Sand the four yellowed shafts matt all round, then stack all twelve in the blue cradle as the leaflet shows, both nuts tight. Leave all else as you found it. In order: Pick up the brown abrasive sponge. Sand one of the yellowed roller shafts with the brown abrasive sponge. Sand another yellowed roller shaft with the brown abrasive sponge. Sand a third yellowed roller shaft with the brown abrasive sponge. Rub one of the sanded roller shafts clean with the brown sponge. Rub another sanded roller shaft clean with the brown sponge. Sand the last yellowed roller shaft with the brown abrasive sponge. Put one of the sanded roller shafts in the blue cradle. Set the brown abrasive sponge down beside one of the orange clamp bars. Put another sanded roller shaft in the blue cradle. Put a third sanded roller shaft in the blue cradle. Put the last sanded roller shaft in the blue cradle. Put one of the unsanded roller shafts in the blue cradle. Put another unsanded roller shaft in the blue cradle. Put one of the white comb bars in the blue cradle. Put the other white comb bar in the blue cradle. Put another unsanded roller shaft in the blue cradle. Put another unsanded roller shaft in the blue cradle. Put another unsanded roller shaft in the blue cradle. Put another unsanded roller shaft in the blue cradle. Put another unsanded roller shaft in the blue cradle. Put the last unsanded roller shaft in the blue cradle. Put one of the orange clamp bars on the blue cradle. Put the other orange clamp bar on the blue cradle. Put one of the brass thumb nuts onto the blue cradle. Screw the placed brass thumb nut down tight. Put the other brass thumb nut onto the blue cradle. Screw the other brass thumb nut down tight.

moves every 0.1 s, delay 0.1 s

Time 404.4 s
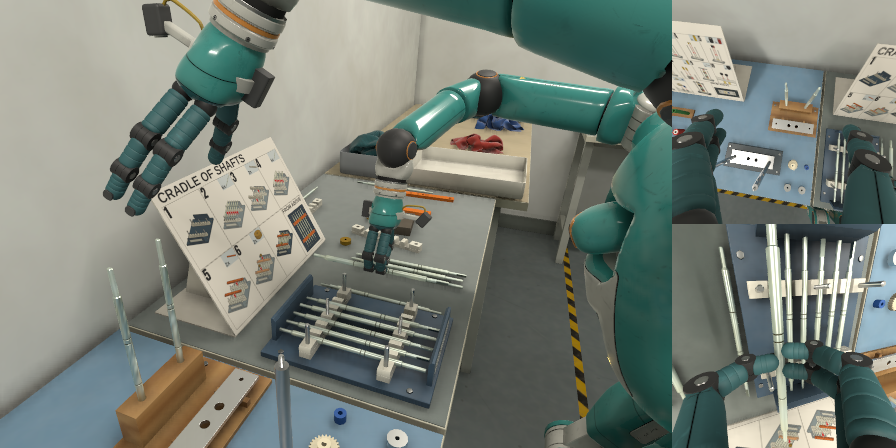C526 R522618425489595472465470411002t500486629i512506630m488505630e579545493 L462539352449585510526505596126t500575646i512426646m488426646e550506303

R499506498499500501500e499501499
hold
hold
hold
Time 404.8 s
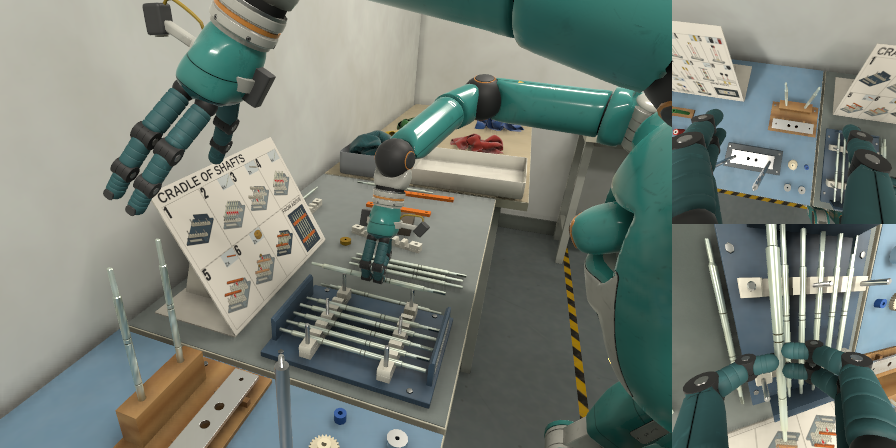C526 R521619424489595471465469412002t500486629i512506630m488505630e579545493 L462539352449585510526505596126t500575646i512426646m488426646e550506303

R499505499500499500500
R499512498
R500519498499498500500
R500522499
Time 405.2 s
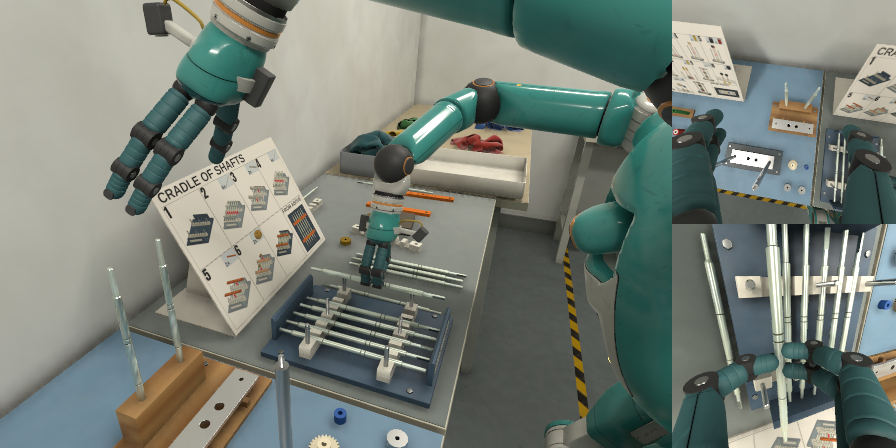C526 R521624423489595471467469411002t500486629i512506630m488505630e578549492 L462539352449585510526505596126t500575646i512426646m488426646e550506303

R500523500500499500500
R500520500
R500517500
R500512500
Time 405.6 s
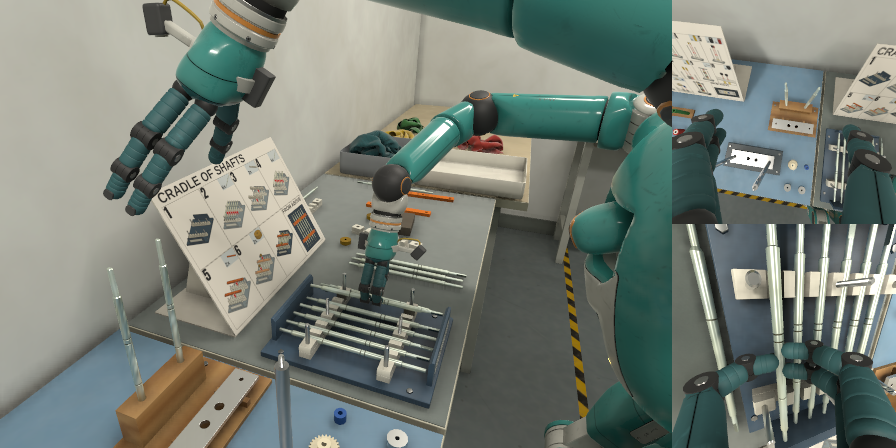C526 R521632423490595470467468411002t500486629i512506630m488505630e578554492 L462539352449585510526505596126t500575646i512426646m488426646e550506303

R501508500
R500505500e500500499
R500503501e500498499
hold
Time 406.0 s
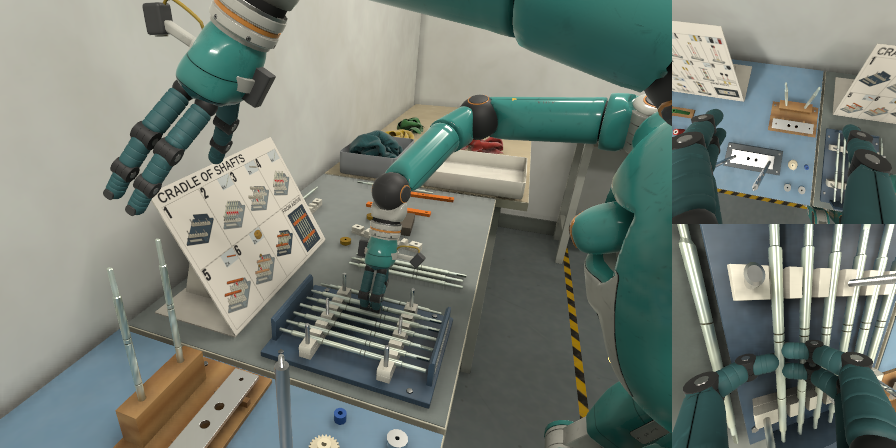C526 R521635423489595470467468411002t500486629i512506630m488505630e578555491 L462539352449585510526505596126t500575646i512426646m488426646e550506303

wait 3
Rt500514491i500488492m500488492
Rt500505498i500496498m500496498
Rt500499500i500501500m500501500
Rt500498500i500502500m500502500
R500502500t500497500i500503500m500503500
